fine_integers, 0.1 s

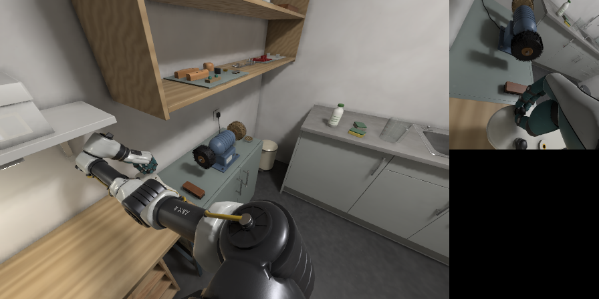R 553 -432 1026, 0 -2 -100, -58 -82 1, 9, tips 14 33 124, 23 56 126, 6 59 126, -10 42 56, -22 42 51. Base. Camera 29 -85 1535, 31 -74 -60, -92 -39 1
55253,-43200,102581,29783,-9476,116,921,1433,3334,12424,2350,5605,12553,632,5905,12622,-1029,4222,5582,-2190,4189,5107,0,0,0

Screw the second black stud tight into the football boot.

55292,-43101,102552,29954,-9176,12,0,1531,3882,12274,2302,5352,12450,632,5403,12421,-1011,4216,5580,-2139,4142,5189,6,-1,1
